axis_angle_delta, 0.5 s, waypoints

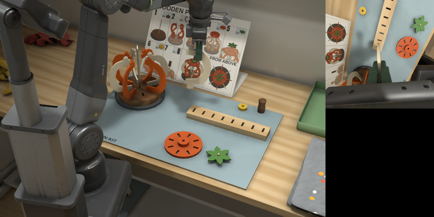R 444 -313 271, -3 0 -100, -100 -9 2, 5. Camera -962 -487 1137, 77 17 -61, 20 -98 -2

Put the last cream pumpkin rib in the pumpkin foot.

position: 1.4 12.3 -1.0; rotation: -0.03 -0.02 -1.00 33.9; gripper: 0.0
